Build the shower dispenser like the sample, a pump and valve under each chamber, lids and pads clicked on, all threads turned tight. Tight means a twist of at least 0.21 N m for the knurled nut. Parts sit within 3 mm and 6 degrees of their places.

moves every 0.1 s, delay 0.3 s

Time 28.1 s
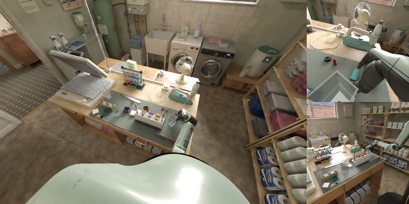C551 R557724384464591519547500588033t520521649i520592650m508553589r486548580e525662271

R500500500t500504500i500496500
Rt500504500i500496500
Rt500504500i500496500
Rt500501500i500499500
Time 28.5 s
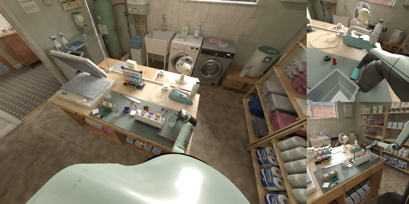C551 R558725385464591519547500588027t520524649i520587650m508553589r486548580e525662271

Rt501511498i502489498m500500498r500500498
Rt502523494i503478494m500499496r500500496
R500497500t502531491i504470491
R500494500m500500496r500500496
R500491500t503531491i505469491m500500496r500500497
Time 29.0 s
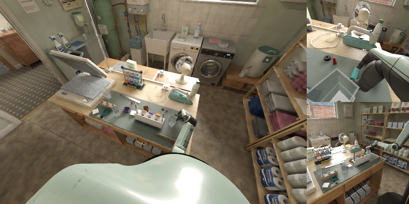C551 R557725385464591519547500588022t520527649i520585650m508552587r486548578e525662271

R500490500m500500496r500500497
R500493499500499500500m500500496r500501497
hold
Ri505470490m500500496r500501497
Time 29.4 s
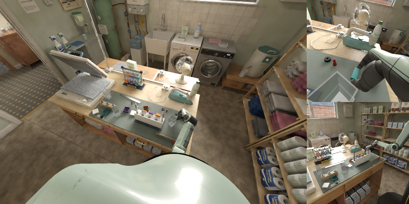C551 R558721385464591519548500588021t519528649i520584650m508552582r486548573e525662271

hold
R500499501m500501497r500501497
R499491504500495500500
R499481507500489500500
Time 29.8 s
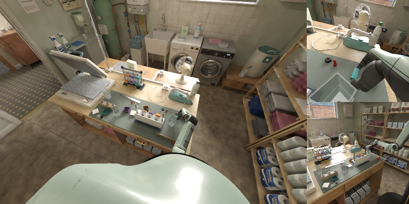C551 R558721384464591519547500588022t519528649i520584650m508552578r486550570e525662270

R500472511500484500500m500501499r500502499
R499466513500480500500
R499458516500476500500
R499453517500473500500
